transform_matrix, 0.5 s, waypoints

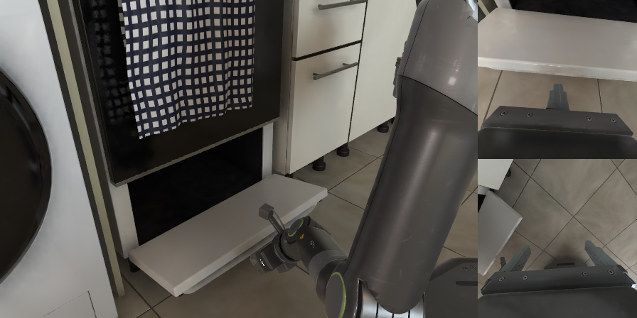R 598 35 464, 0 0 -100, 0 -100 0, 110. L 366 442 131, 48 48 -73, 71 -71 0, 0. Camera -303 452 768, 88 3 -48, 3 -100 -2
right matrix: 1.000 0.001 -0.001 0.598 0.001 -1.000 -0.001 0.035 -0.001 0.001 -1.000 0.464; gripper: 0.110
left matrix: 0.515 0.707 0.485 0.366 0.517 -0.707 0.483 0.442 0.684 0.002 -0.730 0.131; gripper: 0.000

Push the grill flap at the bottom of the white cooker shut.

right matrix: 1.000 0.001 -0.001 0.599 0.001 -1.000 -0.001 0.035 -0.001 0.001 -1.000 0.463
left matrix: 0.514 0.706 0.486 0.400 0.511 -0.708 0.488 0.474 0.689 -0.002 -0.725 0.155
